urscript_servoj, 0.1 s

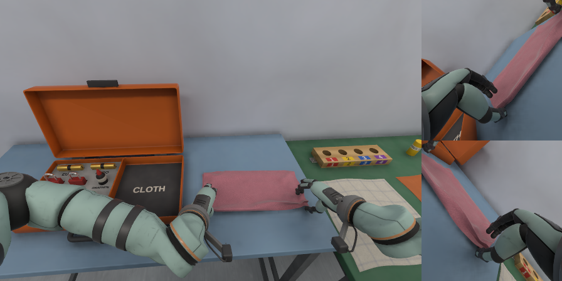R joints 43 95 -66 133 3 -39 108, 459 -288 24, 38 11 -92, 88 27 40, 33, tips 15 15 105, 18 60 106, 4 60 106. L joints 81 34 -89 122 40 -104 132, 457 -29 25, 39 -11 -92, -88 26 -40, 32, tips 13 -15 104, 18 -59 105, 4 -60 105. Torso joints 219. Base. Camera 165 -8 492, 76 -6 -64, -6 -100 1
servoj([0.7550, 1.6543, -1.1471, 2.3172, 0.0447, -0.6800, 1.8786]) # right
rq_move(152) # right
set_thumb([0.015, 0.015, 0.105]) # right
set_index([0.018, 0.060, 0.106]) # right
set_middle([0.004, 0.060, 0.106]) # right
servoj([1.4076, 0.5860, -1.5483, 2.1297, 0.6945, -1.8079, 2.3065]) # left
rq_move(155) # left
set_thumb([0.013, -0.015, 0.104]) # left
set_index([0.018, -0.059, 0.105]) # left
set_middle([0.004, -0.060, 0.105]) # left
set_torso([0.219])
set_base([0.000, 0.000, 0.0000])

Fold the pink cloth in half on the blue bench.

servoj([0.9164, 1.7370, -1.2201, 2.3012, 0.2884, -0.4994, 1.5987]) # right
rq_move(62) # right
set_thumb([0.014, 0.000, 0.104]) # right
set_index([0.018, 0.072, 0.106]) # right
set_middle([0.004, 0.072, 0.106]) # right
servoj([1.5011, 0.6705, -1.5303, 2.1717, 0.7844, -1.6478, 2.1756]) # left
rq_move(71) # left
set_thumb([0.013, -0.002, 0.104]) # left
set_index([0.018, -0.071, 0.105]) # left
set_middle([0.004, -0.072, 0.105]) # left
set_torso([0.220])
